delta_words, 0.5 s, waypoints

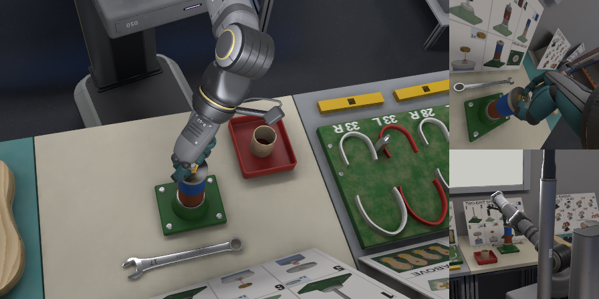R 5 662 321, -1 100 1, -67 0 -74, 5, tips 14 27 91, 15 52 92, 5 37 53. Camera 824, 8 88 47, 100 -9 0

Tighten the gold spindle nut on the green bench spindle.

R right 1 down 1 open 2t500498500i500501500m500500500
